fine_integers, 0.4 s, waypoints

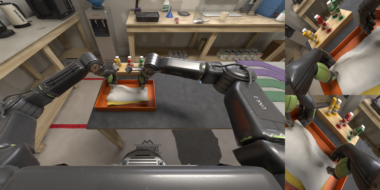R 516 6 51, -16 2 -99, 95 28 -15, 25, tips 15 27 124, 21 67 125, 4 67 126, -12 67 122, -28 69 110. L 525 188 49, -16 0 -99, -97 19 16, 24, tips 15 -27 124, 21 -66 125, 4 -66 126, -13 -67 121, -27 -69 109. Base. Head 0 52. Camera 98 1 495, 61 0 -79, 0 -100 0
51632,576,5058,-18053,-23911,1278,2513,1530,2694,12401,2105,6726,12522,366,6689,12576,-1225,6725,12199,-2769,6888,10969,52508,18848,4916,19117,-23249,-1499,2428,1543,-2717,12448,2123,-6643,12547,381,-6647,12567,-1257,-6713,12128,-2715,-6873,10936,0,0,0,5,9086

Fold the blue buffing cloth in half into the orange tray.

51827,522,5189,-18119,-23996,1205,2480,1530,2636,12441,2106,6722,12514,361,6713,12576,-1268,6752,12221,-2765,6944,10970,52731,18817,5049,19196,-23349,-1325,2475,1533,-2681,12499,2120,-6653,12546,386,-6573,12561,-1233,-6678,12154,-2705,-6936,10941,-4,-13,-1,20,9087
